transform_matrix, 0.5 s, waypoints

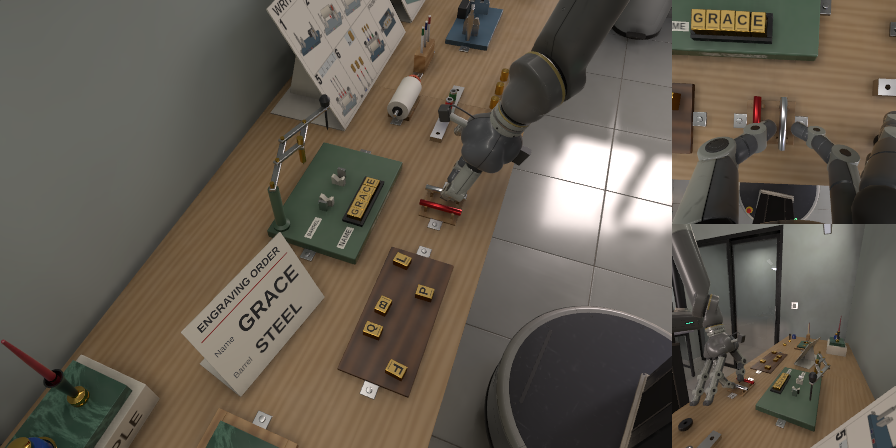R 510 68 895, 37 7 -93, 16 -99 -2, 19, tips 0 -23 176, 30 125 157, 0 20 178, -30 125 157. Camera 307 703 1597, 38 -49 -78, -84 -54 -6
matrix: 0.916 0.160 0.367 0.510 0.143 -0.987 0.074 0.068 0.374 -0.015 -0.927 0.895; gripper: 0.019; thumb: 0.000 -0.023 0.176; index: 0.030 0.125 0.157; middle: 0.000 0.020 0.178; ring: -0.030 0.125 0.157

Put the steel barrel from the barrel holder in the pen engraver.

matrix: 0.916 0.160 0.368 0.510 0.143 -0.987 0.074 0.068 0.375 -0.015 -0.927 0.880; gripper: 0.016; thumb: 0.000 -0.021 0.176; index: 0.030 0.125 0.156; middle: 0.000 0.019 0.178; ring: -0.030 0.125 0.156
